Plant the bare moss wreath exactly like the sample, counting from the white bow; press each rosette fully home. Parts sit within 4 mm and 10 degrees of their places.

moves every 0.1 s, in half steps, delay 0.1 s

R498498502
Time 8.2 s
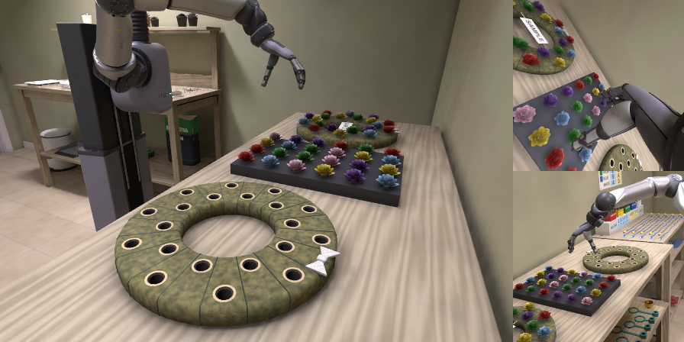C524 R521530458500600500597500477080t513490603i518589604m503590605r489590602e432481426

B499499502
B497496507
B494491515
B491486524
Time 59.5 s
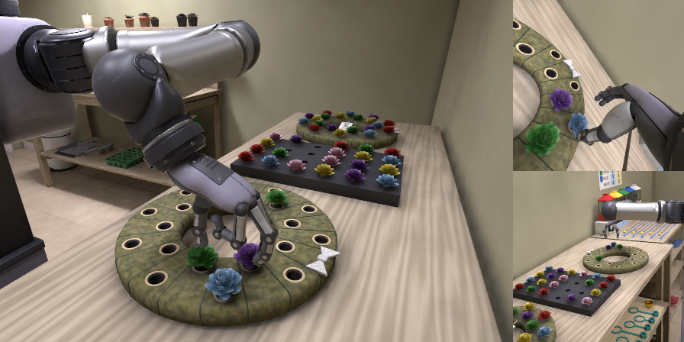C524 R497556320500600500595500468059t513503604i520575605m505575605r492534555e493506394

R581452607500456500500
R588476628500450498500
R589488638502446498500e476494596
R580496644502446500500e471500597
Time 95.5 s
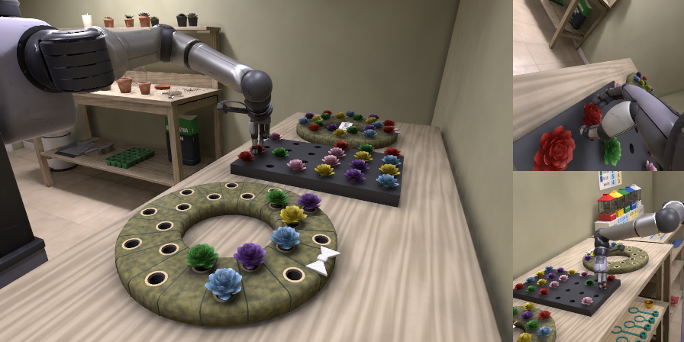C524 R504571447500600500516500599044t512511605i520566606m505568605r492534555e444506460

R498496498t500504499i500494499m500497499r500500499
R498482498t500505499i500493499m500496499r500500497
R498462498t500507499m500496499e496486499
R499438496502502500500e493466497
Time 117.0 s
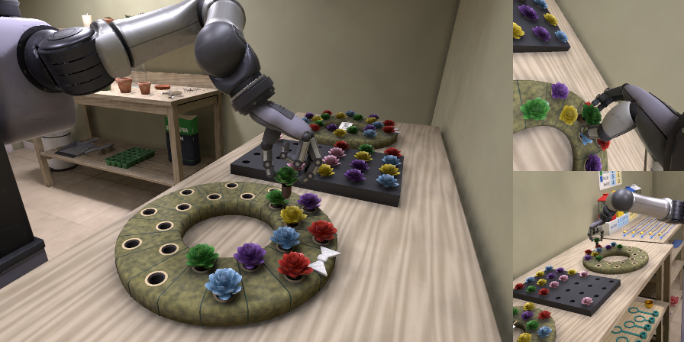C524 R516551354501600501598499479036t513512604i520561605m505561605r492535548e481491425

R395498370498552500500
R386498376500550500500
R378498386500550500500t499507499
R369498394500550500500
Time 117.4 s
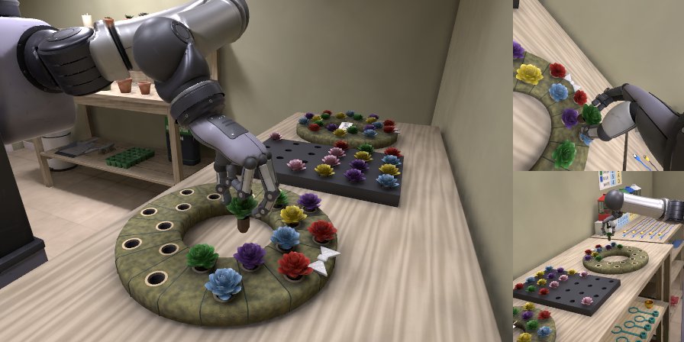C524 R497551328501600500585500447036t513512604i520561605m505561605r492535548e488493409

R361500404498552500500
R358500415498550500500
R356500426498550500500
R359500440500546500500
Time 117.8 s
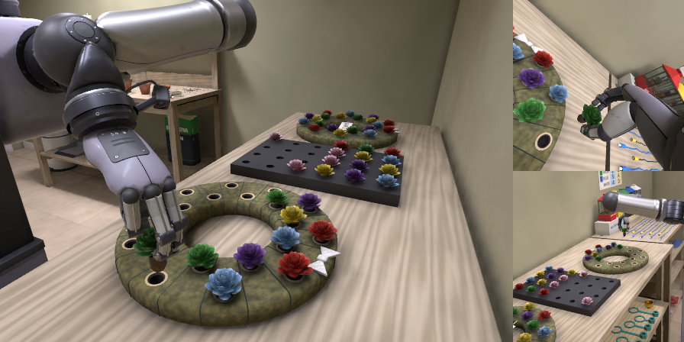C524 R477551312501600500568500426035t512513604i520561605m505561605r492535548e491497390

R373502453500542502500
R392500467498534502500
R419500477498526500500
R442498487498518500500
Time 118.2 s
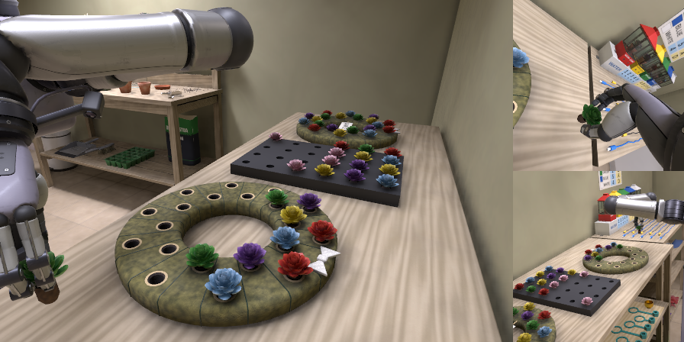C524 R451551300501600500543500410035t512513604i520561605m505561605r492535548e490504373

R466502493
R484506500
hold
hold
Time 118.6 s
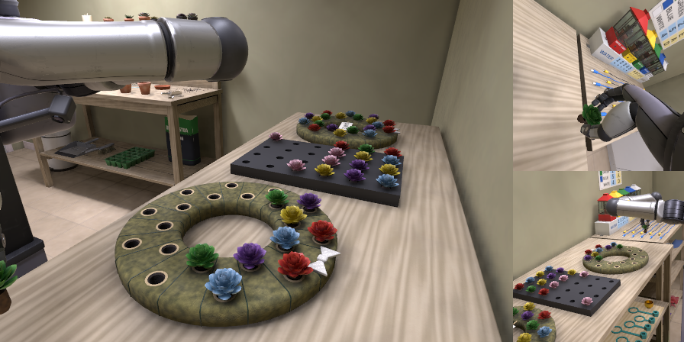C524 R444552298500600499536499407035t512513604i520561605m505561605r492535548e488507367

hold
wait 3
R501498504
hold
hold
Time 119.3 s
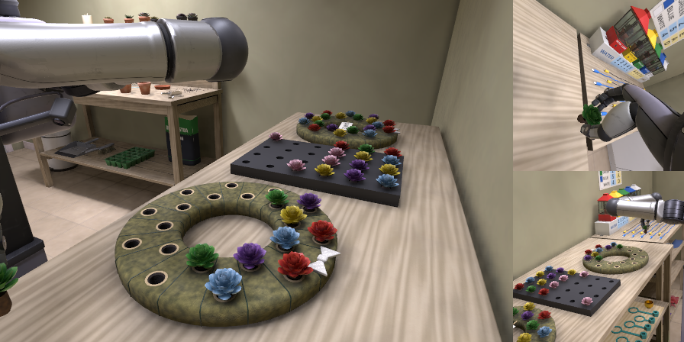C524 R444552298500600499536499407035t512513604i520561605m505561605r492535548e488507368

hold
hold
B502500500
B510500500
B520500500
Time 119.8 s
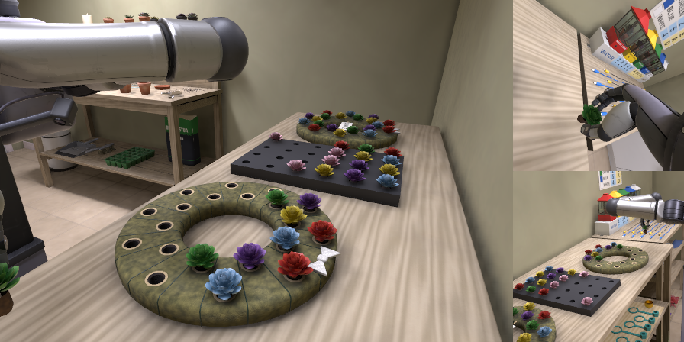C524 R444552299500600499536499407035t512513604i520561605m505561605r492535548e488507368

B532500499
B542500499
B551500499
Rt501506500i499496500 B558500500
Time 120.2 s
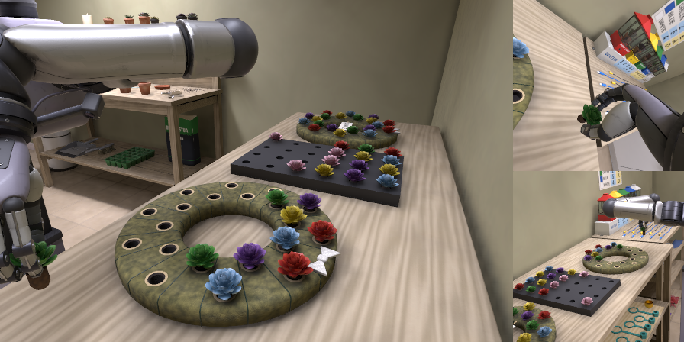C524 R449552309500600500536499407035t512513604i520561605m505561605r492535548e493507379

B563500499
B567500499
B570500499
B571500499
